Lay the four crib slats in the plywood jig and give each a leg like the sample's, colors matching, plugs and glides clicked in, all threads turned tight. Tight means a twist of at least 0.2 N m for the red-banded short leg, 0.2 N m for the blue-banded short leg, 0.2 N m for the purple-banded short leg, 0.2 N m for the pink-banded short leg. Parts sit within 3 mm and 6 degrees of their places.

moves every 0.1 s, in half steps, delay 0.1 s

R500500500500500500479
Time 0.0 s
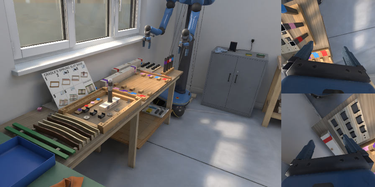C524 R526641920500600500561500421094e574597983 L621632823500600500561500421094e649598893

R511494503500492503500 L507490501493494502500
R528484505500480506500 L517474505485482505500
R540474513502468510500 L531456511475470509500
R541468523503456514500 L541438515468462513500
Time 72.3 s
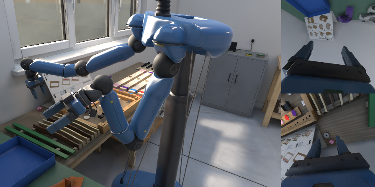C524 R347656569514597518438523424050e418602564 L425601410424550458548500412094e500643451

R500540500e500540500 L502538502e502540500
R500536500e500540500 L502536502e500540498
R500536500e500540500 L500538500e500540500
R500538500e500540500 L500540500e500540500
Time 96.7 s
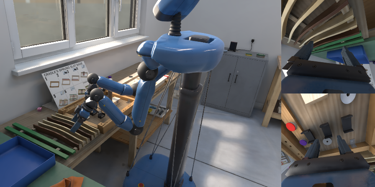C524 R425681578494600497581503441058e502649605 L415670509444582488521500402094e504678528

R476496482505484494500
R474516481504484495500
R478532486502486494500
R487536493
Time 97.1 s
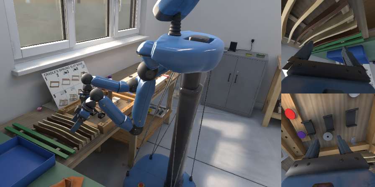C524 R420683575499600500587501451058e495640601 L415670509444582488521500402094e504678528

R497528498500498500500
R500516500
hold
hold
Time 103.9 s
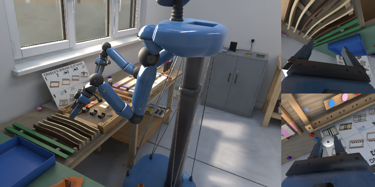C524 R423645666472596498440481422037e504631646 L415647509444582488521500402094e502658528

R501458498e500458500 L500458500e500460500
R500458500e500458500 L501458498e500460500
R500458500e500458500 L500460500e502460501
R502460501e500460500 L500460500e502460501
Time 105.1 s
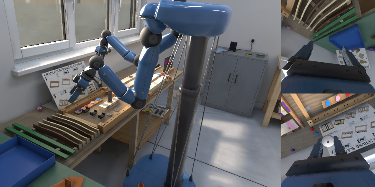C524 R423623666472596498440481422037e505607646 L415625509444582488521500402094e504633528

L498498499
hold
R503498500
R512506511500502500500
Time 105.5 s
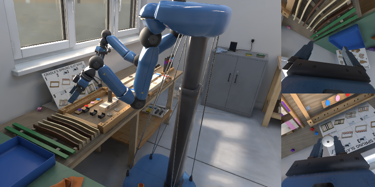C524 R423623666472596498440481422037e505607646 L415625509444582488521500402094e504633528

R526516529500504497500
R546528553500506497500
R563542573499508494500
R575548584499508494500
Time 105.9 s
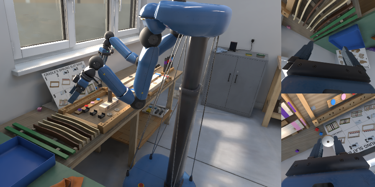C524 R430628674474597499437482425037e509610648 L415625509444582488521500402094e504633528

R578546586499508494500
R581544586499510492500
R582542584499510492500
R583540583499510492500
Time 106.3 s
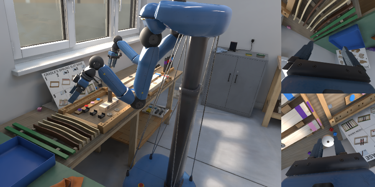C524 R445637691478598499432484429037e519615654 L415625509444582488521500402094e504633528

R586538582500510490500
R589534582500510490500
R590532580498508489500
R590532580500508490500
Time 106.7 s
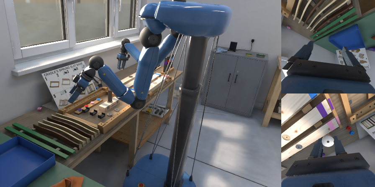C524 R465646710485599499426488434037e528618660 L415625509444582488521500402094e504633528

R589534582500510490500
R588538583500510490500
R585540584501510491500
R583544583501510491500
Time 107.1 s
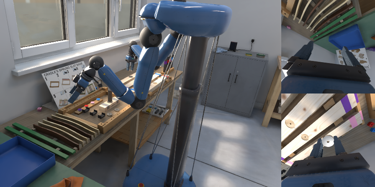C524 R484654728492600499421493440037e535617667 L415625509444582488521500402094e504633528

R580548580501510491500
R572552572503508492500
R560554561502506494500
R538550540502504497500
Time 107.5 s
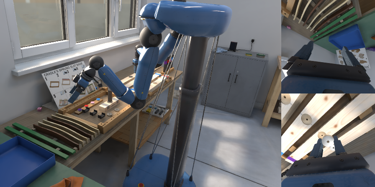C524 R504667747499600499416498446037e540614675 L415625509444582488521500402094e504633528

R516540519
R502524504501500498500
R497508500
R498500499
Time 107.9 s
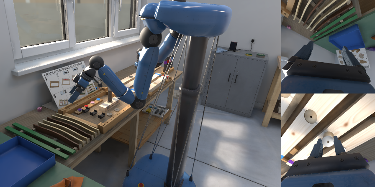C524 R508674751500600500415500447037e541612679 L415625509444582488521500402094e504633528

R500498500
hold
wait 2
R498514499
R497530500
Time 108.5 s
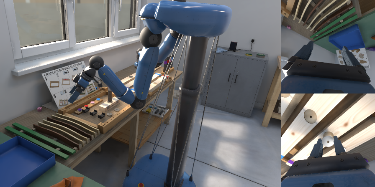C524 R507674751500600500415500447037e541612679 L415625509444582488521500402094e504633528

R499532502
R499528502
R500522500
R501516498
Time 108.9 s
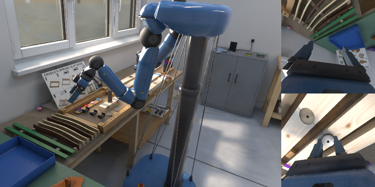C524 R507680752500600500415500447037e540611680 L415625509444582488521500402094e504633528

hold
hold
hold
hold
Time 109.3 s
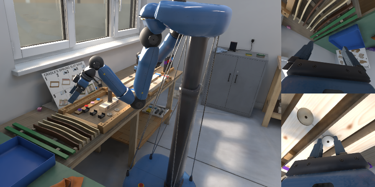C524 R507683751500600500415500447037e540611680 L415625509444582488521500402094e504633528

hold
R500502500500500500514
hold
hold
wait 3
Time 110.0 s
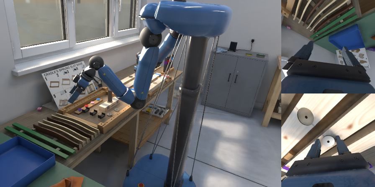C524 R507683751500600500415500447050e540611680 L415625509444582488521500402094e504633528

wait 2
R500492500
R500480497500500500507
R497470480500496500500
R491468459501492498500
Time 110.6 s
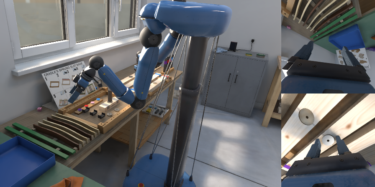C524 R507680751500600500415500447051e541611679 L415625509444582488521500402094e504633528

R485478429501486498500
R481488404500482500500
R477500389500478500500
R475506385500476500500
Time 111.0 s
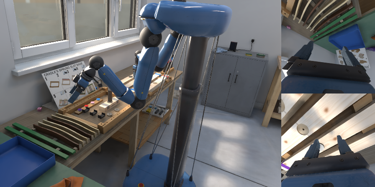C524 R504676737500600501421501439058e543620666 L415625509444582488521500402094e504633528

R474508382500476500500
R473506381500476500500
R473504381500476500500
R471502383499476502500
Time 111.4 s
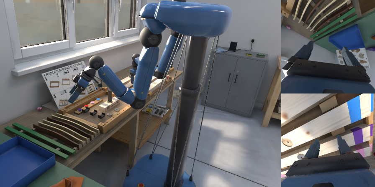C524 R498677711500600502433501425058e548629648 L415625509444582488521500402094e504633528

R474500382499476502500
R473498381499476502500
R471498383499476502500
R471498383499476502500
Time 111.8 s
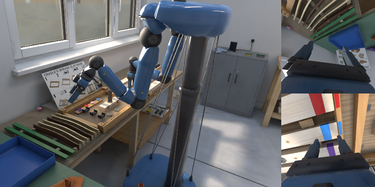C524 R491677682499600502450501413058e554632635 L415625509444582488521500402094e504633528

R474498382499476502500
R473498381499476502500
R473498381499476502500
R473500381499476502500
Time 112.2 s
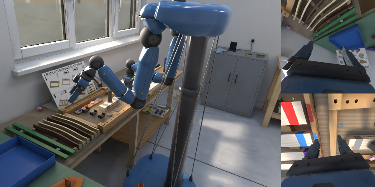C524 R485677656498600502467501406058e560633628 L415625509444582488521500402094e504633528

R471498383499474502500
R469498383499474502500
R463498384499474502500
R456498387500472500500
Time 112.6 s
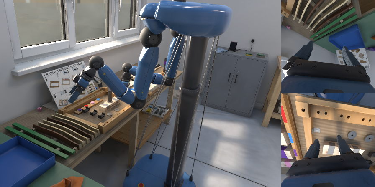C524 R479676630497600502486502401058e560633626 L415625509444582488521500402094e504633528

R447498390500472500500
R440502392498472499500
R432510399497470498500
R431518408498468496500
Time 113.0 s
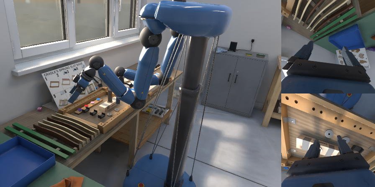C524 R468677606497600502508502400058e549632622 L415625509444582488521500402094e504633528

R442530423498472496500
R460540439497476498500
R479540465497484498500
R492534484498492499500
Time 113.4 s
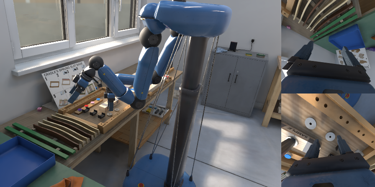C524 R457684591500600501527501404058e534627615 L415625509444582488521500402094e504633528

R498520496
hold
hold
hold
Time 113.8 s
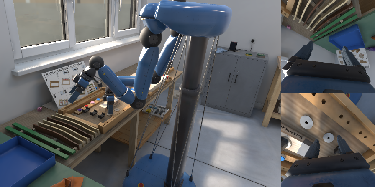C524 R457688590500600500529500404058e532626615 L415625509444582488521500402094e504633528

hold
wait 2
R501514498
R500528497
R500532497
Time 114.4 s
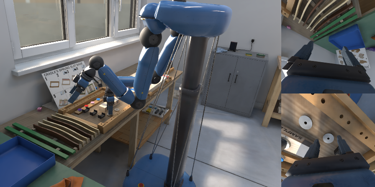C524 R457690590500600500529500404058e532626614 L415625509444582488521500402094e504633528

R498526499
R500516500
hold
hold
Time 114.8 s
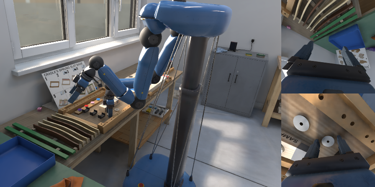C524 R456695589500600500529500404058e532626614 L415625509444582488521500402094e504633528

R500498500499500502460
R500498500500500500460
R500500500500500500460
hold
